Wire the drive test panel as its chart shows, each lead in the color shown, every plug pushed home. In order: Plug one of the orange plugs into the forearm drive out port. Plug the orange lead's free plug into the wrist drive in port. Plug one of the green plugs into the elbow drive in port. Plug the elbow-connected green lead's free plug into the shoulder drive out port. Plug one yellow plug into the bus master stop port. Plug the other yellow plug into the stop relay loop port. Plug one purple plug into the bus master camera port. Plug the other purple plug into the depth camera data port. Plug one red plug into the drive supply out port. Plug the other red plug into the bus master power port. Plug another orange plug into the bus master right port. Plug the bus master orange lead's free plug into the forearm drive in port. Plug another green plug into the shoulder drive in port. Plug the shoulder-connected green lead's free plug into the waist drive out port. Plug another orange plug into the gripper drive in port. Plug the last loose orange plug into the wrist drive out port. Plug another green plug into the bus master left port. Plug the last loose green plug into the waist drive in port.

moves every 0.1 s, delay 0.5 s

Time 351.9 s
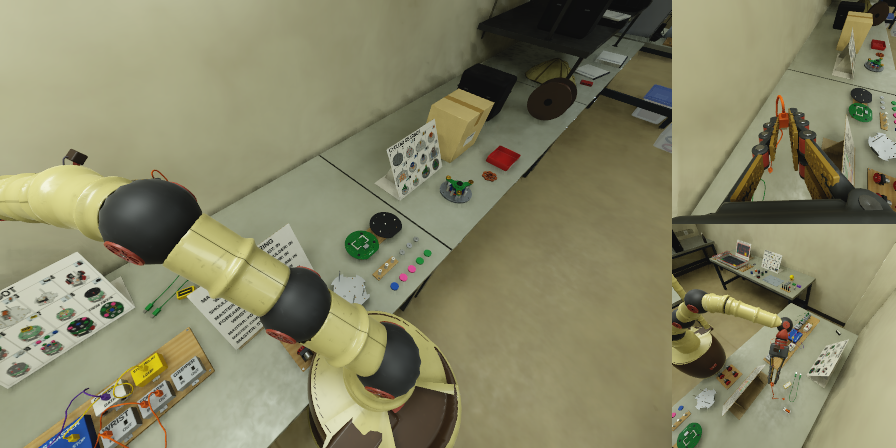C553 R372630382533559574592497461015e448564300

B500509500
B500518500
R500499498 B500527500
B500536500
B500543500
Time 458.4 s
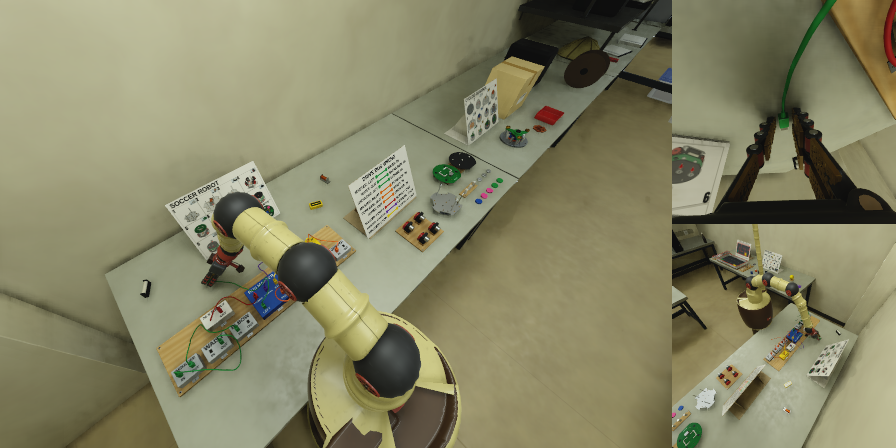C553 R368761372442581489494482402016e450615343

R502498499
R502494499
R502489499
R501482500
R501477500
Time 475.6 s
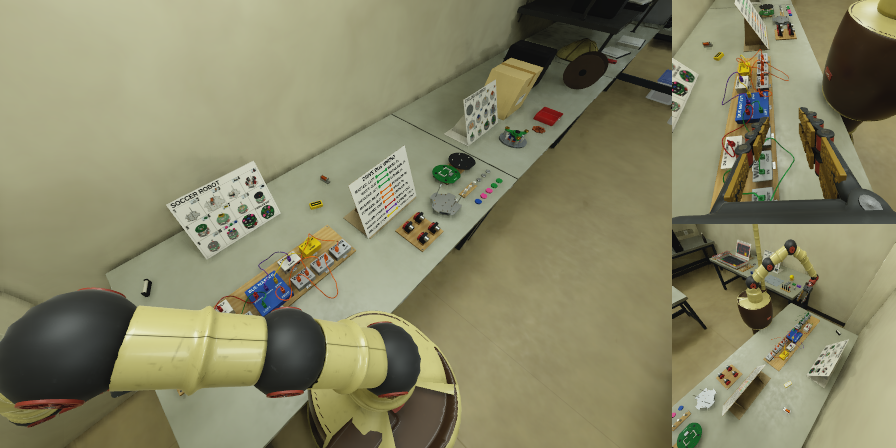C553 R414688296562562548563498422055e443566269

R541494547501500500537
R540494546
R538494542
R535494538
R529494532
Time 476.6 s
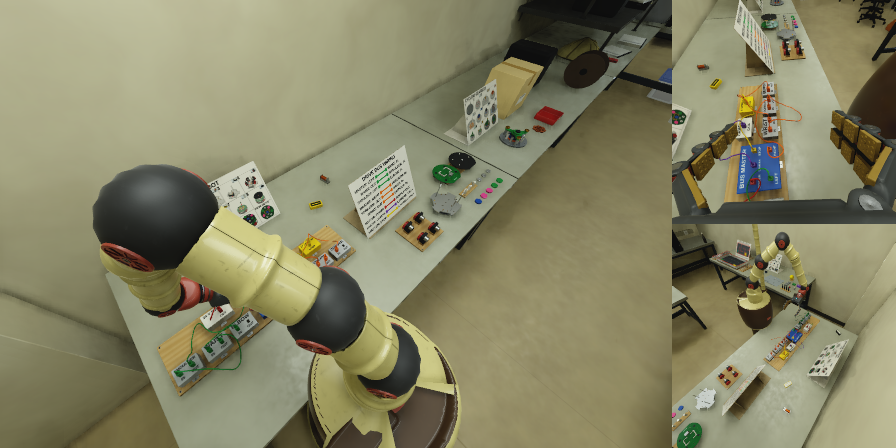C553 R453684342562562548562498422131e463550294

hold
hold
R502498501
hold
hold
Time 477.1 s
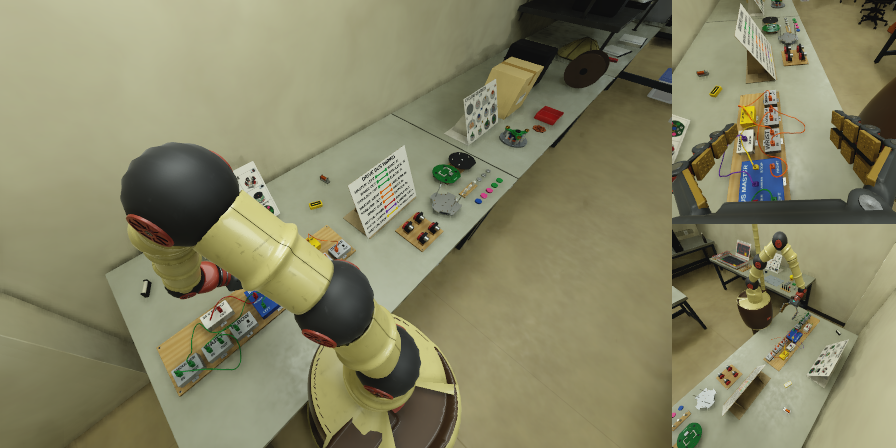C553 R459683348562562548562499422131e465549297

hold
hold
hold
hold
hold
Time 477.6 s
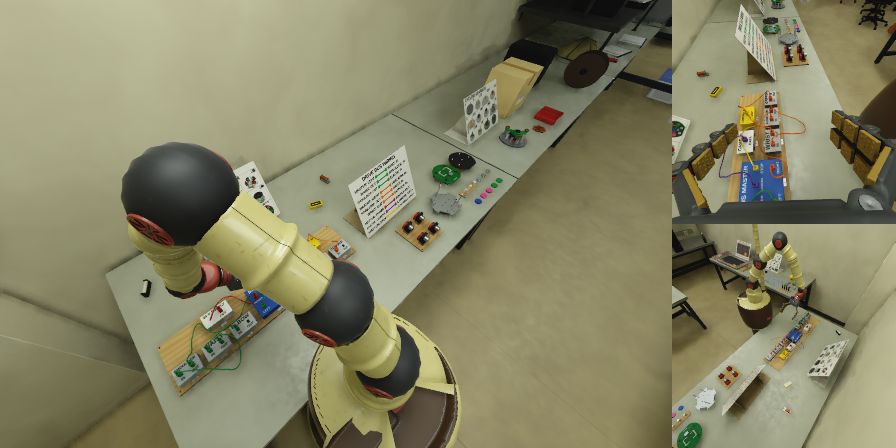C553 R459683349562561549562499422131e465549297

hold
hold
hold
hold
hold
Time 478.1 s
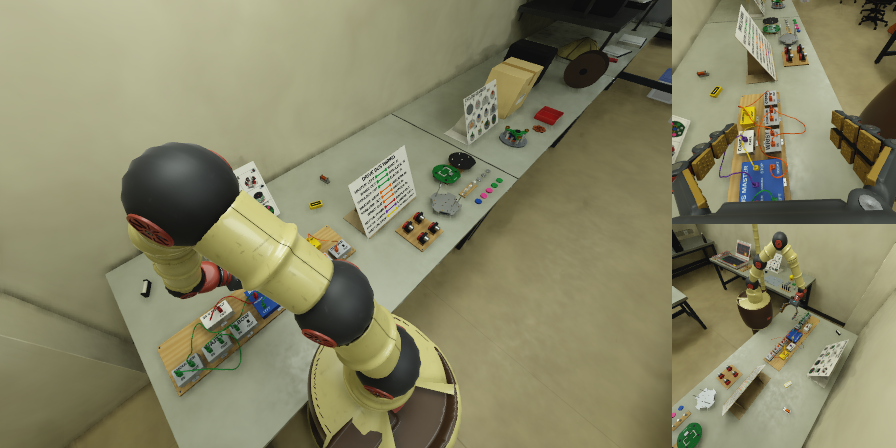C553 R459683349562561549562499422131e465549297

hold
hold
hold
hold
hold
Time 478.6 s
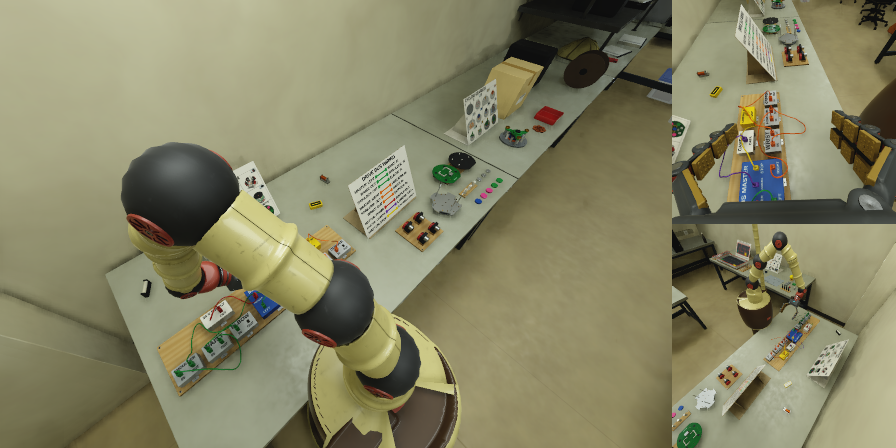C553 R459683349562561549562499422131e465549297

done
